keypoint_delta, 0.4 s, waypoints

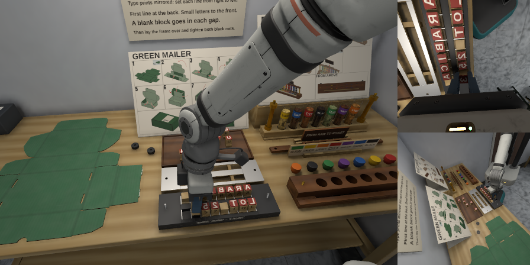R -13 458 292, -7 99 -12, 11 -11 -99, 18. Base. Camera 521, -1 63 77, 100 1 0

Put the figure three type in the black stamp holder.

R500504500502499482498503517 B500500500
